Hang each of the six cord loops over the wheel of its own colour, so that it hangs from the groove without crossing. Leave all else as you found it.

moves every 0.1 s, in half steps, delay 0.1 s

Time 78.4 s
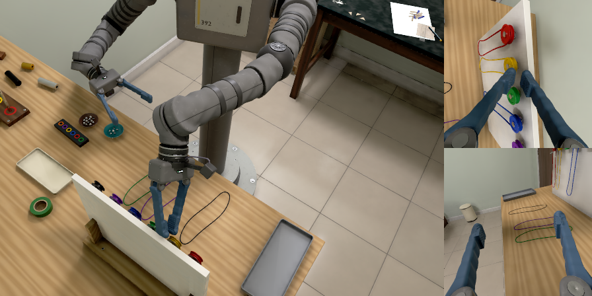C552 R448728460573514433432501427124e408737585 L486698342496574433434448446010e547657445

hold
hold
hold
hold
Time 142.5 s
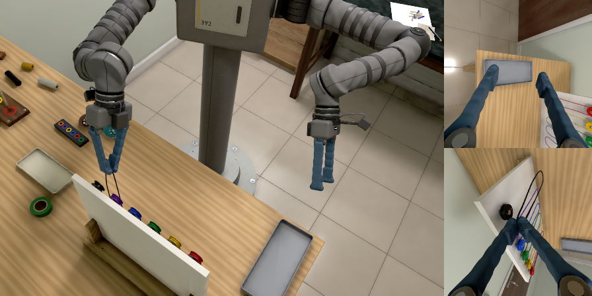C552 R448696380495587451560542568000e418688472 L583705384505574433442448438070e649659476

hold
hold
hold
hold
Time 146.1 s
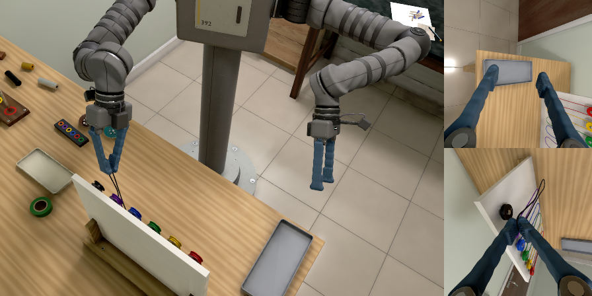C552 R448696380495587451560542568000e418688472 L583705384505574433442448438070e649659476

hold
hold
hold
hold
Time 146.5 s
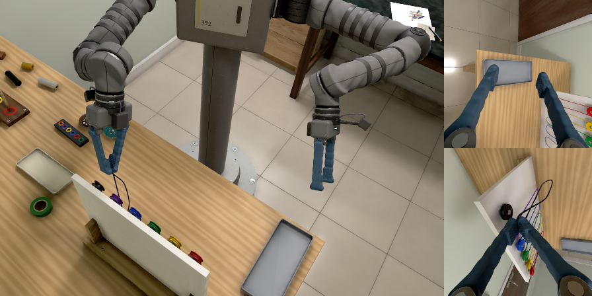C552 R448696380495587451560542568000e418688472 L583705384505574433442448438070e649659476

hold
R496500494502500498500
R490500486506498498500
R486500480506498496500
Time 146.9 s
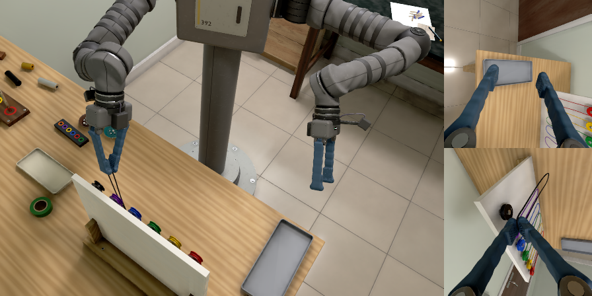C552 R448696380495587451560542568000e418688472 L583705384505574433442448438070e649659476

R486500478506498496500
R484502478506498496500
R482502476506498496500
R484502478506498496500
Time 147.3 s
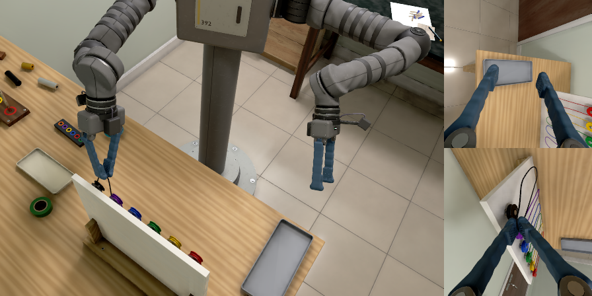C552 R445696376498589455560538570000e421684471 L583705384505574433442448438070e649659476

R486500480506498496500
R488502490506498496500
R486502498504498496500
R488504506
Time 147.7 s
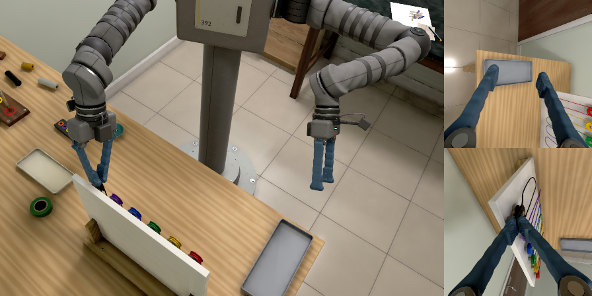C552 R442697373501591459560533573000e423681469 L583705384505574433442448438070e649659476

R488506508502500498500
R488506508502500498500
R488504508
R488502508
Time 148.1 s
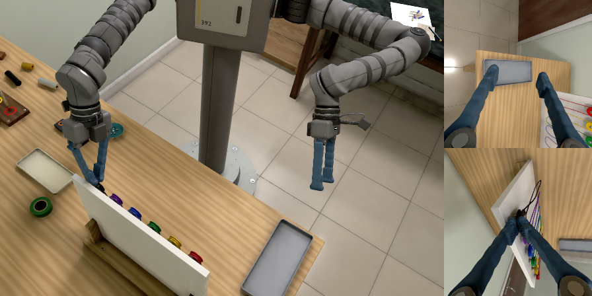C552 R440698374502592460560531574000e421681470 L583705384505574433442448438070e649659476

R490502508
hold
R496502504502500500500
hold
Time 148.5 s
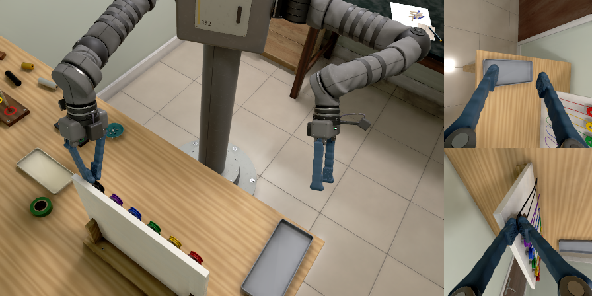C552 R438698375503592460560530574000e420682471 L583705384505574433442448438070e649659476

R500500500
hold
hold
hold
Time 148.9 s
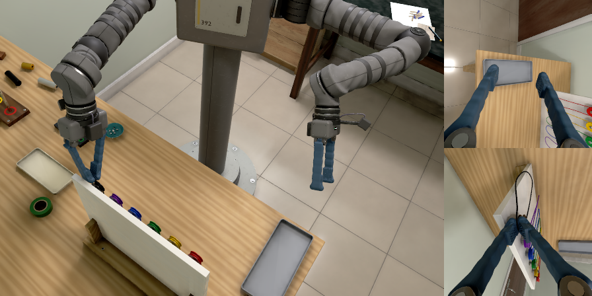C552 R438698375503592461560530574000e420682470 L583705384505574433442448438070e649659476

hold
hold
hold
hold
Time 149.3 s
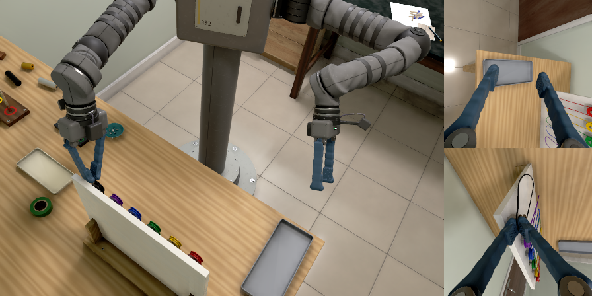C552 R438698375503592461560530574000e420681470 L583705384505574433442448438070e649659476

hold
hold
hold
hold
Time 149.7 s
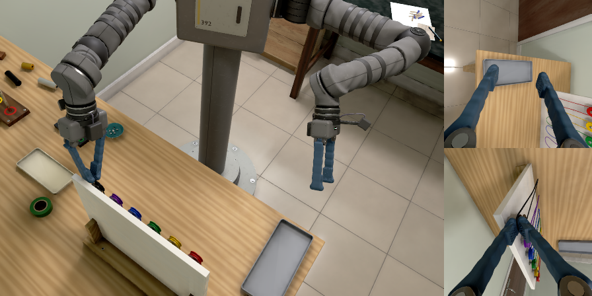C552 R438698375503592461560530574000e420681470 L583705384505574433442448438070e649659476

hold
hold
hold
hold
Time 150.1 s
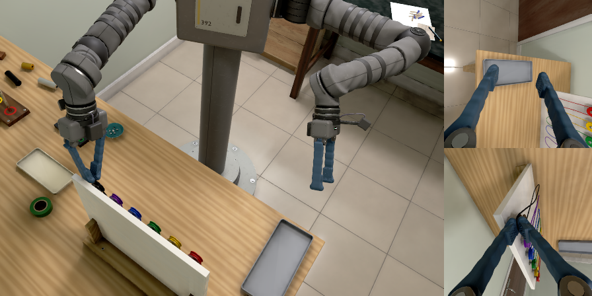C552 R438698375503592461560530574000e420681470 L583705384505574433442448438070e649659476

hold
hold
hold
hold
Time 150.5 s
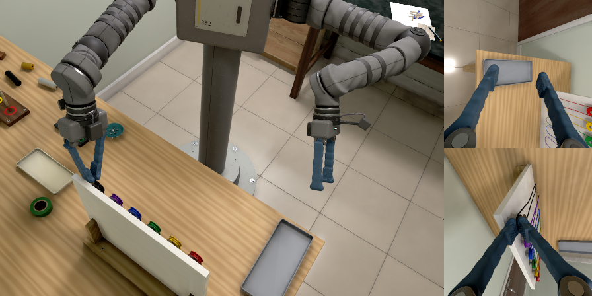C552 R438698375503592461560530574000e420681470 L583705384505574433442448438070e649659476

hold
hold
hold
hold
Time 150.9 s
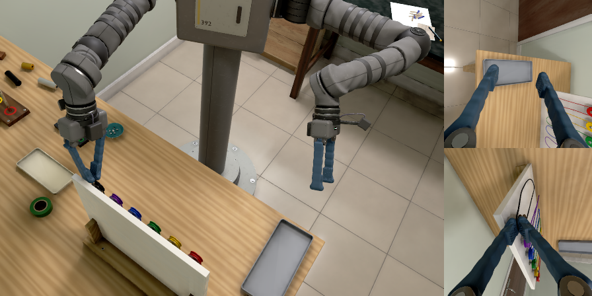C552 R438698375503592461560530574000e420681470 L583705384505574433442448438070e649659476

hold
hold
hold
hold
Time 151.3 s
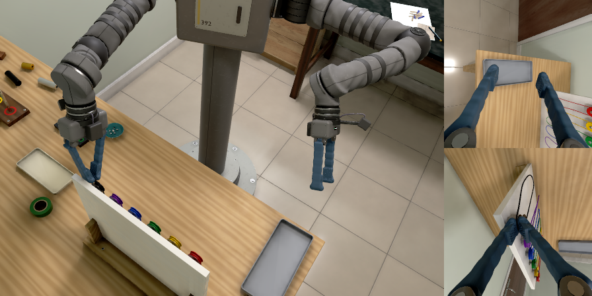C552 R438698375503592461560530574000e420681470 L583705384505574433442448438070e649659476

hold
hold
hold
hold
